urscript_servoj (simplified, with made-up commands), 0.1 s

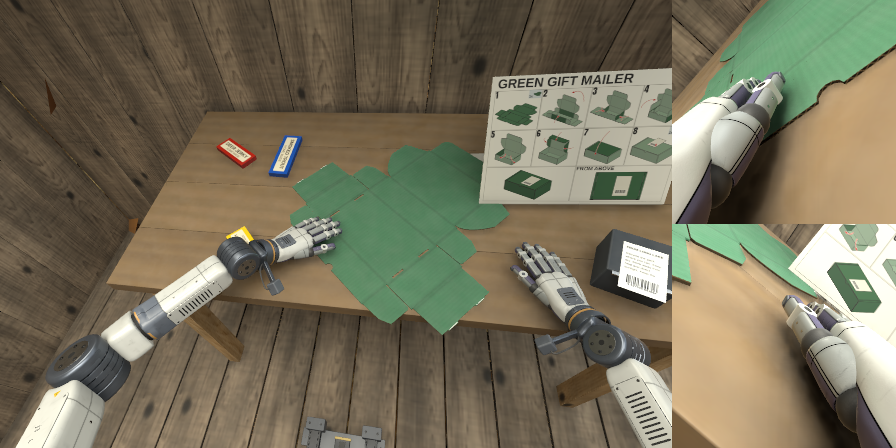R joints 50 67 -64 75 114 -18 -37, 660 -450 754, 38 15 -91, 88 23 41, 29, tips 56 104 74, 27 144 97, 5 153 102, -18 145 97, -40 123 85. L joints 61 29 -67 74 68 -36 -6, 703 66 759, 23 -20 -95, -70 65 -30, 30, tips 55 -104 74, 27 -144 96, 4 -154 101, -18 -146 97, -40 -123 85. Torso joints 564. Base. Camera 250 -144 1533, 58 17 -80, 15 -98 -10
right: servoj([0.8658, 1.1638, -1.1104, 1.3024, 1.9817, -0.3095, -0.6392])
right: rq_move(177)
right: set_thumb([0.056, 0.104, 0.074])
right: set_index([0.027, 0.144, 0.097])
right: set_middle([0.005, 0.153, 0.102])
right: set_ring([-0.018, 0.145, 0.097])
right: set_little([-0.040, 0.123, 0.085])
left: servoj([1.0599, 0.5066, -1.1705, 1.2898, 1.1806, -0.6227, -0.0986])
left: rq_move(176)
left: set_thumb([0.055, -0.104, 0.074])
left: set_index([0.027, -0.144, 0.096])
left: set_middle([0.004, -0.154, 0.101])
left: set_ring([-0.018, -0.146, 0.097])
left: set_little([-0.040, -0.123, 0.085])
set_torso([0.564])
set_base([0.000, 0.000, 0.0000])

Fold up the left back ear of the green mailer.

right: servoj([0.8687, 1.1576, -1.1111, 1.2940, 1.9805, -0.3137, -0.6400])
right: set_middle([0.004, 0.153, 0.102])
right: set_ring([-0.017, 0.146, 0.097])
right: set_little([-0.040, 0.123, 0.086])
left: servoj([1.0712, 0.4875, -1.1874, 1.2502, 1.1966, -0.6693, -0.1074])
left: rq_move(217)
left: set_index([0.026, -0.142, 0.099])
left: set_middle([0.003, -0.134, 0.119])
left: set_ring([-0.018, -0.147, 0.096])
left: set_little([-0.040, -0.122, 0.085])
